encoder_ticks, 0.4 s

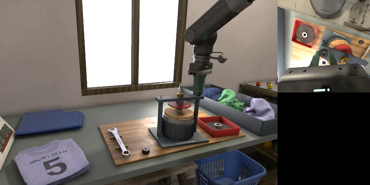R joints -11 38 89 0 53 -4, 549 27 211, 0 0 -100, -25 97 0, 28. Torso joints 501. Base. Camera -18 618 423, 85 -45 -28, -47 -88 2
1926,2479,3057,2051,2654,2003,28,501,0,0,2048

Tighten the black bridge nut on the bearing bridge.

1923,2482,3053,2045,2660,2584,0,501,0,0,2048
